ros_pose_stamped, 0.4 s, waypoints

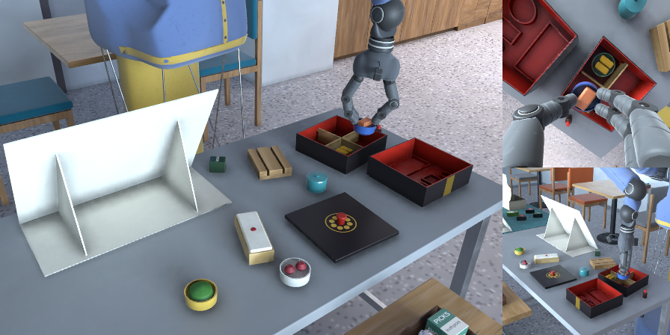R 747 31 111, -5 -3 -100, -85 -52 6, 32, tips 0 -27 176, 15 27 178, -15 27 178. Camera 1362 -987 653, -61 60 -52, 70 72 0
pose: {position: {x: 0.7468, y: 0.0315, z: 0.1113}, orientation: {x: 0.873, y: -0.487, z: -0.016, w: 0.027}}
gripper: {position: 0.0315}
thumb: {thumb_x: 0.0000, thumb_y: -0.0270, thumb_z: 0.1762}
index: {index_x: 0.0152, index_y: 0.0270, index_z: 0.1778}
middle: {middle_x: -0.0152, middle_y: 0.0271, middle_z: 0.1779}

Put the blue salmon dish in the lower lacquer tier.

pose: {position: {x: 0.7467, y: 0.0414, z: 0.1111}, orientation: {x: 0.875, y: -0.484, z: -0.018, w: 0.025}}
gripper: {position: 0.0166}
thumb: {thumb_x: 0.0000, thumb_y: -0.0170, thumb_z: 0.1732}
index: {index_x: 0.0152, index_y: 0.0191, index_z: 0.1758}
middle: {middle_x: -0.0152, middle_y: 0.0192, middle_z: 0.1758}
